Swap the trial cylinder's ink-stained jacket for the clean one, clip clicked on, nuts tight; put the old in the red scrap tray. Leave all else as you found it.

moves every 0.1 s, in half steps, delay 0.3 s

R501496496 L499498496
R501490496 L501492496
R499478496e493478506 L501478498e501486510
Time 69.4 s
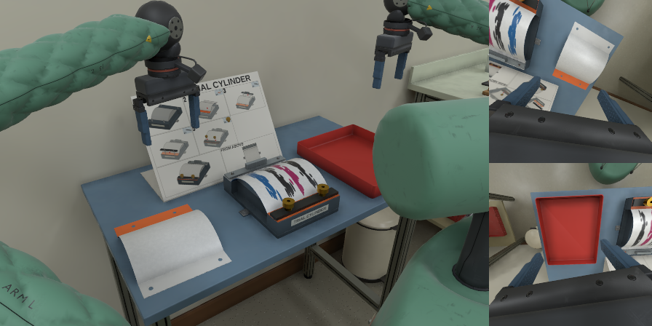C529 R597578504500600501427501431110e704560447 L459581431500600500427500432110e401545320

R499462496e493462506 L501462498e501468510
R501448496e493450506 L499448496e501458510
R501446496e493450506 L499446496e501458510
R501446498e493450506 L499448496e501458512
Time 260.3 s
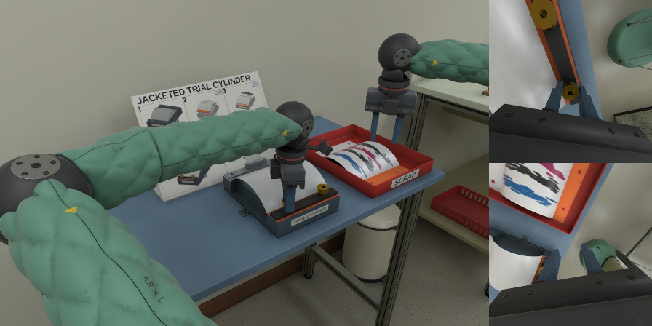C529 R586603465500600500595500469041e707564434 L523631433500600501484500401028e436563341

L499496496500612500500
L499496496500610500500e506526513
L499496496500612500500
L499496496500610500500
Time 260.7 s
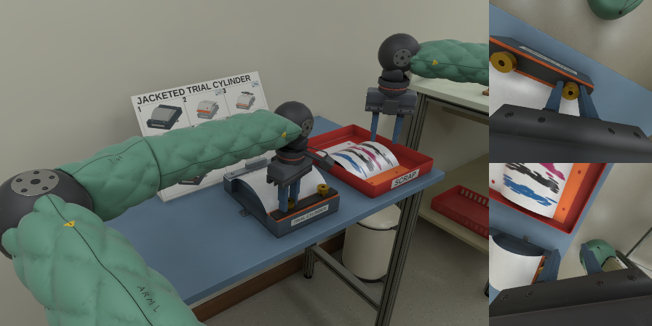C529 R586603465500600500595500469041e707564434 L523631433500600500418500443028e435568342

L499496496500610500500e505524511
L499496496500604500500
L499496496500566500500
L499496496500526500500
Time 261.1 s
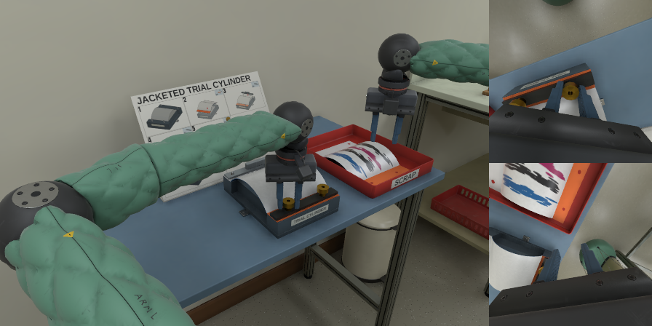C529 R586603465500600500595500469041e707564434 L523631433500600500402500521028e434572342

hold
hold
L499496496500494500513
L499496496500482500500
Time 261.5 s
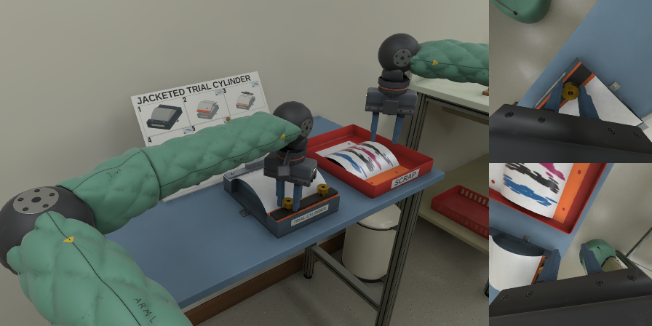C529 R586603465500600500595500469041e707564434 L523631433500600500413500549028e434574342

L499496496500444500500
L501496498500408500500e511488509
L501498498500390500500
L501498498500390500500
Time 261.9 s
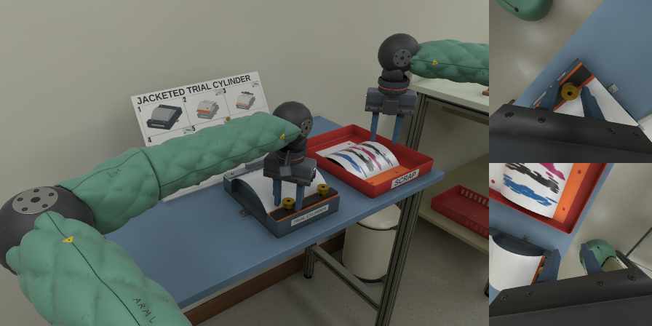C529 R586603465500600500595500469041e707564434 L522631433500600500405500532041e434573342

L501498498500388500500e510486508
L499496498500386500500
L499496496500388500500
L499496496500388500500e510488508
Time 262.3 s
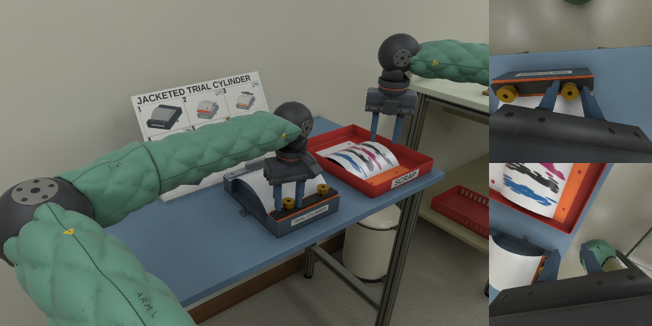C529 R586603465500600500595500469041e707564434 L523631433500600500412500452041e435568342

L499496498500388500500
L499496498502386499500e509480504
L501498496502386499500
L499496496500390500500
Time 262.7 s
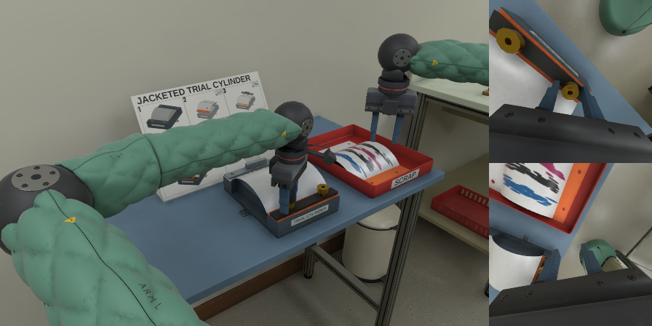C529 R586603465500600500595500469041e707564434 L523630433500600500475500403041e436564342

L499496498500388500500e515480508
L499496498500386500500
L499496498500388500500
L499498496500388500500e516474506
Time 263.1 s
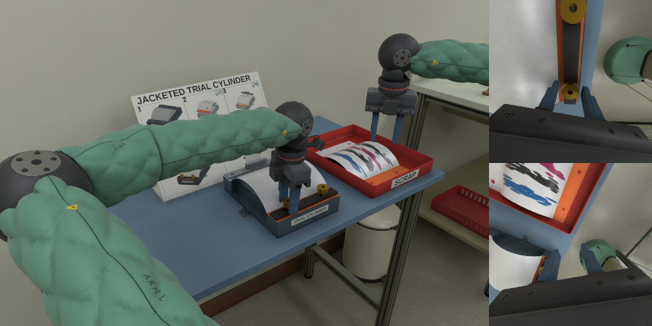C529 R586603465500600500595500469041e707564434 L523631433500600500555500416041e437558341

L499498496500390500500
L501496498501386502500
L501496498500386500500
L499496498502388499500
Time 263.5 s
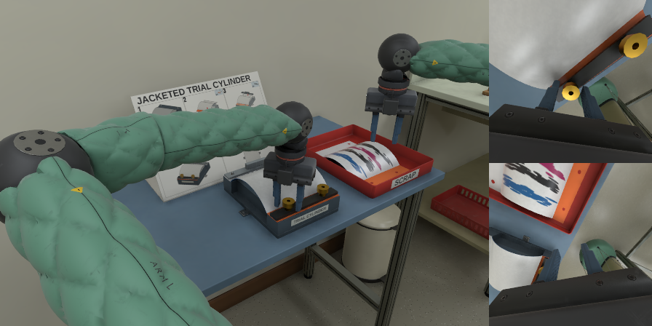C529 R586603465500600500595500469041e707564434 L522631433500600499599500483041e440551340

L499498496500388500500e522470506
L501496496500388500500
L501496498500388500500
L499496498500398500474
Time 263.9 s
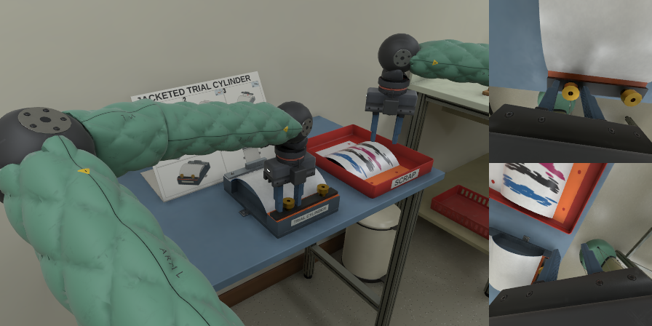C529 R586603465500600500595500469041e707564434 L522631433500600500579500562041e443544340

L499496496500438500500
L499496496500488500500
L499498496500548500500
L499498496500590500500e487540514
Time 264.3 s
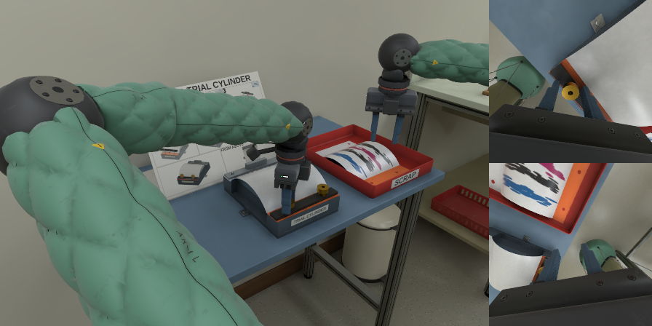C529 R586603465500600500595500469041e707564434 L523631433500600500522500598041e446536339

L499498496500608500500
L499498496500614500500
L499496496500612500500
L499496496500614500500
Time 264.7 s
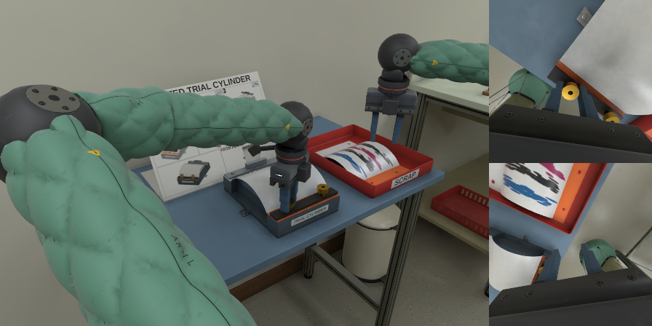C529 R586603465500600500595500469041e707563434 L523631433500600500569500573029e443542340

L499496498500614500500e491546513
L499496498500614500500
L499496498500612500500
L499496496499614498500e495540512
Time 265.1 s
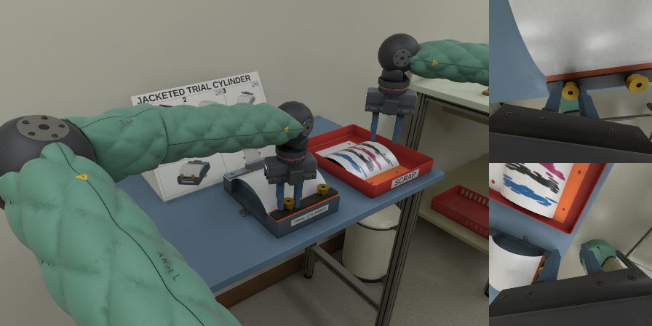C529 R586603465500600500595500469041e707564434 L523631433500600500600500498029e440550340

L499496496499614498500
L499496496499610498500
L499496496500612500500e497538511
L499498498500612500500
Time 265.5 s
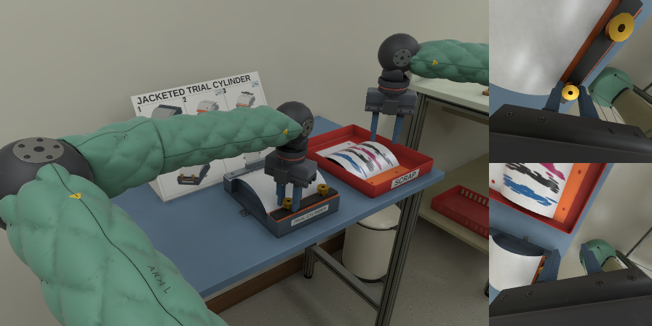C529 R586603465500600500595500469041e707564434 L523631433500600500567500425029e438557341

L501498498500616500500
L501498498499608498500e501532510
L501498496500572500500
L501498496
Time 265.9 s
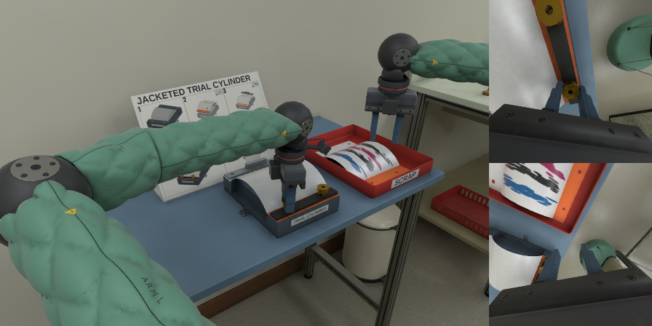C529 R586603465500600500595500469041e707564434 L522631433500600500492500400029e436563341

L501498496500506500500
hold
L501498496500506500500
L501498496500530500500
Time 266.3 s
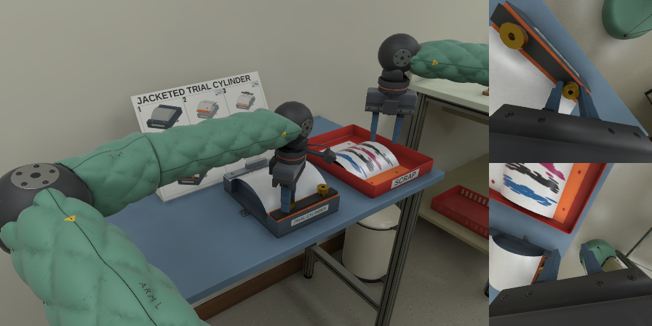C529 R586603465500600500595500469041e707564434 L522631433500600500461500408029e436565341

L501498496500556500500
L499498496500568500500
L499498496500572500500
L499498496500574500500
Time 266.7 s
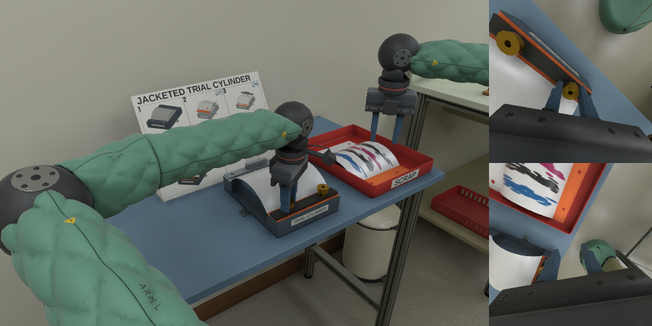C529 R586603465500600500595500469041e707564434 L523631433500600500444500417029e435566342

L499498496500568500500e505514509
L499498496500544500500
hold
hold
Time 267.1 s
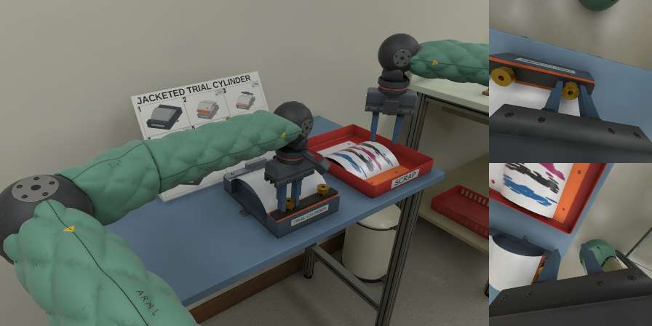C529 R586603465500600500595500469041e707564434 L523631433500600500410500456029e435569342

hold
L499498496500504500512
hold
hold
hold
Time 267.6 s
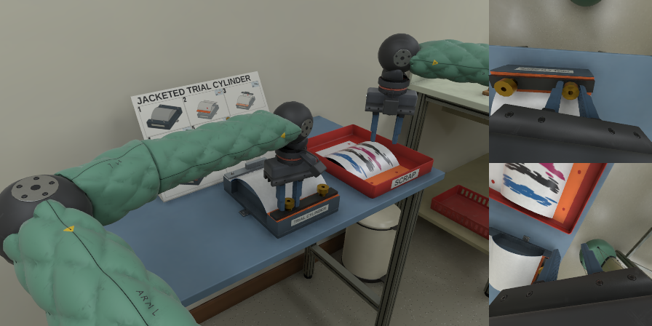C529 R586603465500600500595500469041e707564434 L523631433500600500408500461029e435569342

L501484498
L501464498
L497442495
L494424491
